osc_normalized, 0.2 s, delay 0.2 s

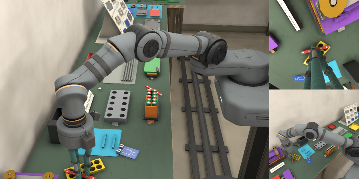R 600 335 21, 0 0 -100, 96 27 0, 20. Base. Camera 388 1011 762, 6 -84 -54, -100 -7 0

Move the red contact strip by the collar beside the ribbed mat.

[-0.001, -0.014, 0.044, 0.000, 0.000, 0.000, 1.00, 0.000, 0.000, 0.000]
